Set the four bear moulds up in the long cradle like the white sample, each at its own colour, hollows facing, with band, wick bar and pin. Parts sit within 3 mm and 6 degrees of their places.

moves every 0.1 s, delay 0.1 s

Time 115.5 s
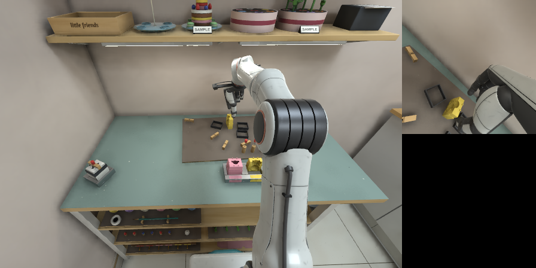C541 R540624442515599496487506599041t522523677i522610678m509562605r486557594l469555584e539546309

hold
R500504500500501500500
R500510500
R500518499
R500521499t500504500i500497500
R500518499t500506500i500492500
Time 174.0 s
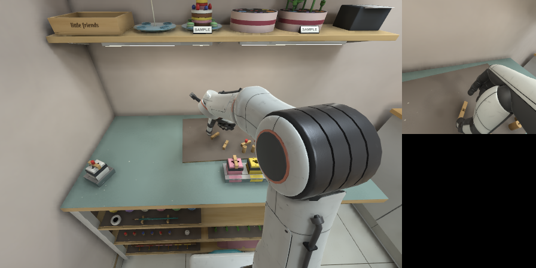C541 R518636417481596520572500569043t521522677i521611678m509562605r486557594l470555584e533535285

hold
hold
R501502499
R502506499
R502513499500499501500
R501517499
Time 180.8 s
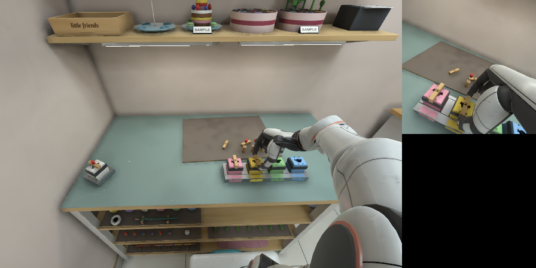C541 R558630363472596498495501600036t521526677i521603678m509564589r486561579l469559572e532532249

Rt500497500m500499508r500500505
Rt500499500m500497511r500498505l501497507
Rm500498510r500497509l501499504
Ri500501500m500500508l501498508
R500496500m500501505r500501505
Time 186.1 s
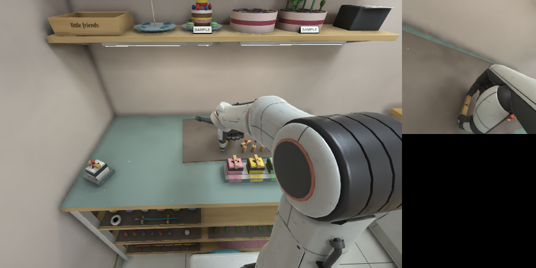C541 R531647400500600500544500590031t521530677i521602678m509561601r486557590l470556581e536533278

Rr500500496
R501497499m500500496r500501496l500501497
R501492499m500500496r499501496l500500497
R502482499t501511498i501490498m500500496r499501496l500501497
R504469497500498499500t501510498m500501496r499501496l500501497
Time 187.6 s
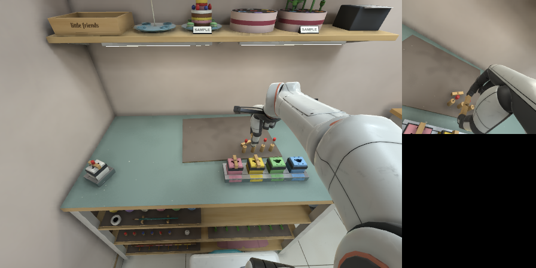C541 R556618380500600501516499599032t521530677i522602678m509564589r485561580l469560572e537532248

R530503476499491500500
R530508476499491499500i501488498
R530511476499492499500t501511498
R529515477499493499500
R525515481499494499500
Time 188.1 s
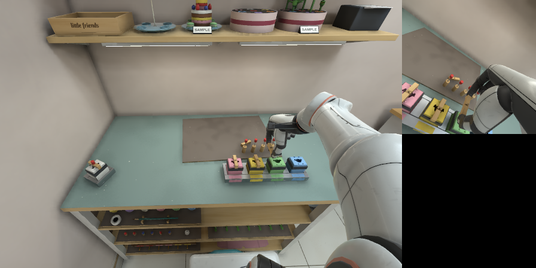C541 R573621368500600501500499600032t521530677i522602678m509564589r485561580l469560572e532533245

R516512487499496500500
R509507492499498500500t501513498
Ri501487497
hold
R500500500
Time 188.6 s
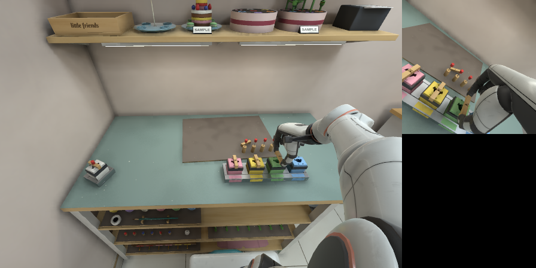C541 R579625363500600501495499600032t521530677i521602678m509564589r485561580l469560572e530532247

hold
R500501500
R501502500500499500500
R501504500
R500506500
R500508500
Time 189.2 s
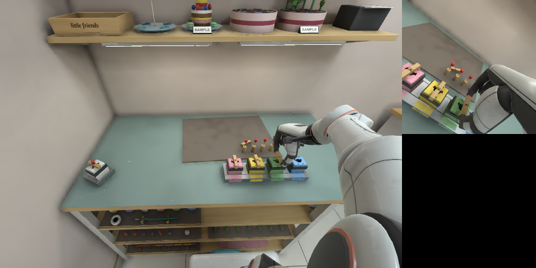C541 R579626363500600500494500600032t521530677i521602678m509564589r485561580l469560572e531532248

R500508500
R500507500
R500505500501499500500
R500503500
hold
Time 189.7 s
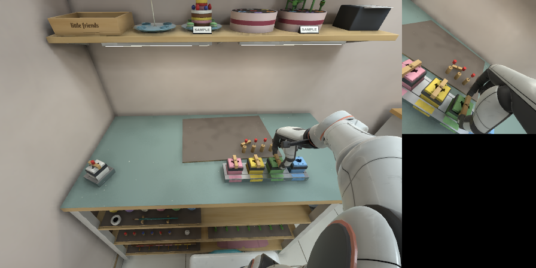C541 R579630363500600501493499600032t521530677i521602678m509564589r485561580l469560572e532532249

hold
Rt500507499i501494499
Rt500499500i500499500
Ri500501500
Rt500498500i500501500
Rt500498500i500502500
Rt500497500i500503500
Rt500496500i500505500m500498506r500498505l501498504
Rt500498500m500497510l500498504
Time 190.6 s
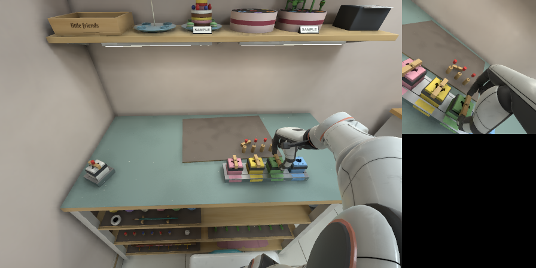C541 R579631363500600501493499600038t521526677i521605678m509564589r485561580l469559572e532532249

Ri500502500m500498512r500498510l501497508
Rm500500509r500499507l500499505
R500497499i500501500m500501506r500500505l501500504
R500493499m500500504r500500503l501500502
R500488500r500500503l501500502
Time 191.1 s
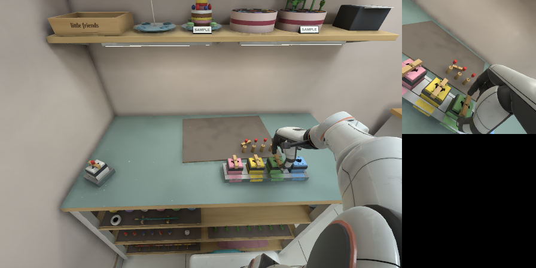C541 R579630363500600501493499600040t521524677i521609678m509562603r486558590l469557581e531532249

R500483500l500500502
R500479502500502500500t500498500i500502500r500499502l500500502
R498476505500505499500
R496476510500508498500t500498500l501499501
R494479514499510498500l501499501
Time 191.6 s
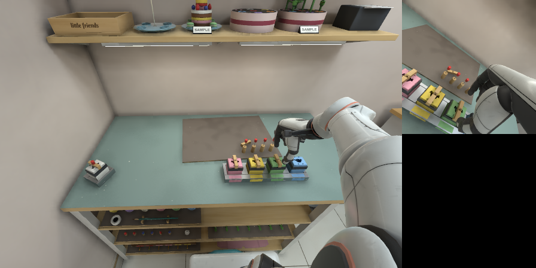C541 R578619365501600501499499600042t521523677i521611678m509561605r486557593l469556584e530533246

R493483517499511498500
R492486518500511497500
R491488518500511497500
R491490518500511497500
R490493519500511498500
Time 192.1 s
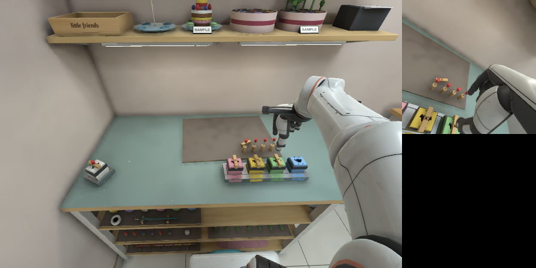C541 R575611374506600498520500598043t521522677i521611678m509561605r486557594l470555584e533533245

R489494520500511498500
R488496523500511497500
R487498525500512497500
R485501527500514498500
R482504531500515498500
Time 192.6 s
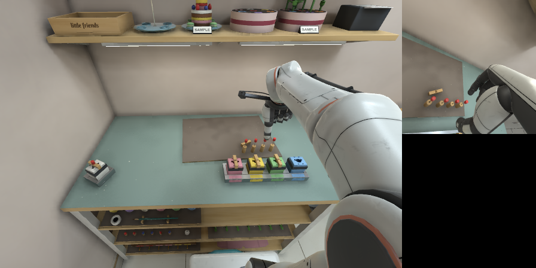C541 R568609386510599495541500591043t521522677i521611678m509561605r486557594l470555584e538531253

R481509533499517497500
R479515535498519496500
R480523532497520496500
R483532526496521496500
R489538517496521497500
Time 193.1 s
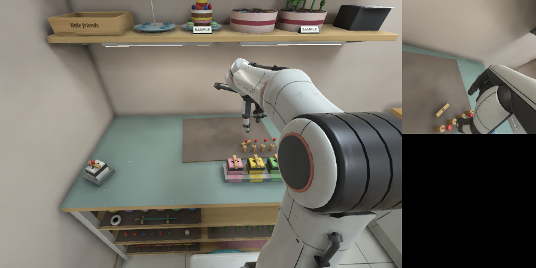C541 R558618403513598487570500571043t521522677i521611678m509561605r486557594l470555584e538533279

R495541506496519497500
R500535497496515497500
R502523493497510498500
R502512495499505499500
hold
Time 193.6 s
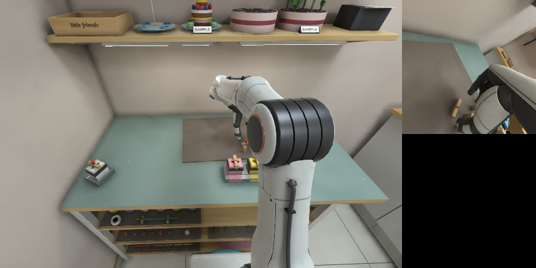C541 R556635404513596476588500548043t521522677i521611678m509561605r486557594l470555584e534541300

R501500499
hold
hold
R501505499499500501500
R501511499
R501518499
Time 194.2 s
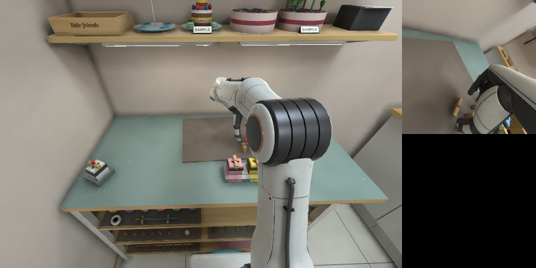C541 R556638404513596476588501547043t521522677i521611678m509561605r486557594l470555584e534541301

R501522498t500504500i500497500
R501519499t500506500i500491500
R500511499t500506500i500494500
R500504499t500505500i500495500
Rt500505500i500496500
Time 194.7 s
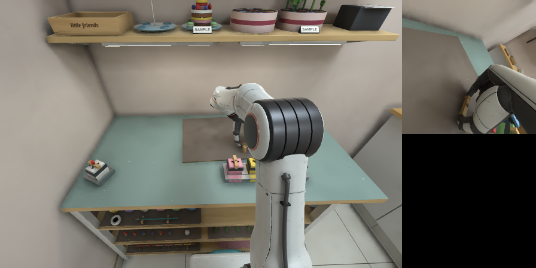C541 R556646403513596475588501547034t521528677i521605678m509561605r486557594l470555584e534543304

Rt500501500i500498500
Rt501506499i501493499m500500498r500500498l501500499
Rt501510498i501489498m500500495r500500496l501501496
Rt501512498i501487498r500500496
R500500499t501513498i501487498m500500495r500500496l501501496
Rm500500496r500500496l501501497
R501499499m500500496r500501496l501501497
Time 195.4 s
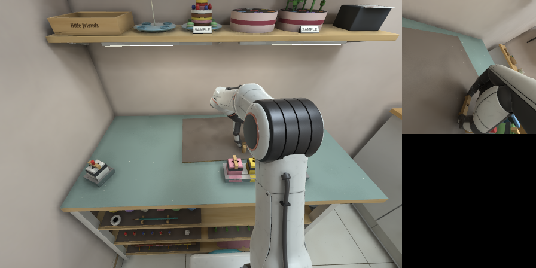C541 R556646403513596476588501547031t521530677i521602678m509561600r486557589l470556580e534543304

R501495499m500500496r500501496l500501497
R501489500m500500496r500501496l500501497
R505477504501495500500m500500496r500501496l500501497
R510467508501489501500m500501496r500501496l500501497
R519459508502483501500
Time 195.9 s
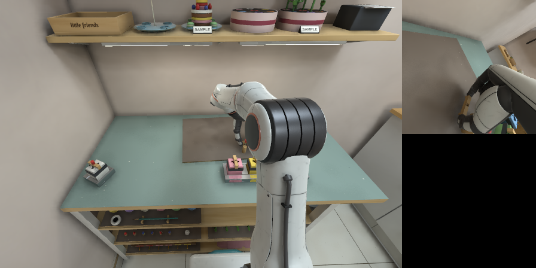C541 R557642404513596476587500550031t521530677i521602678m509562593r486558583l469558575e534542302

R526455505502477501500m500502498r499502498l500501498
R531458494502475502500
R533466483502475501500
R533475473502477501500m500501499r500502499
R531483467501479501500
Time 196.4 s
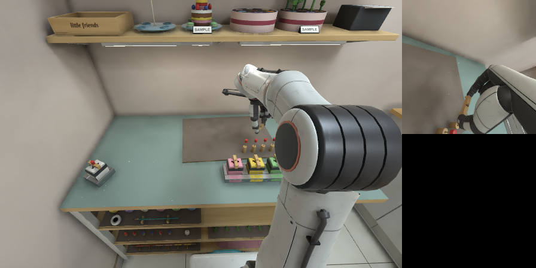C541 R571621405519597485559501581032t521530677i521602678m509564590r485560580l469560573e540534283

R528490464501481500500
R525495464501483499500
R523499464500486499500
R521502466499487499500
R519505468499488499500
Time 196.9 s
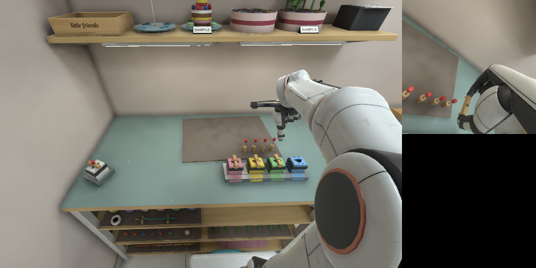C541 R586616387523597494527500596032t521530677i521602678m509564589r486561580l469560572e539531260

R518507470499489499500
R517510471499490499500
R515512472499490499500
R513514475499491499500
R511514478500492498500
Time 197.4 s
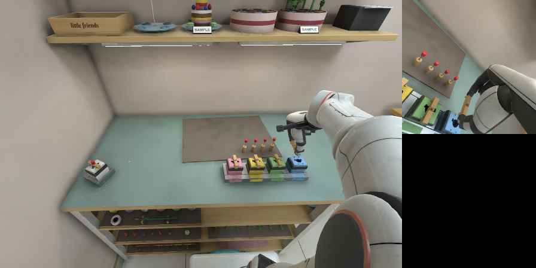C541 R596621371526597499506500600032t521530677i521602678m509564589r486561580l469560572e534532251

R508511484499495499500
R505507490499497499500
R503504496
R501501498
hold
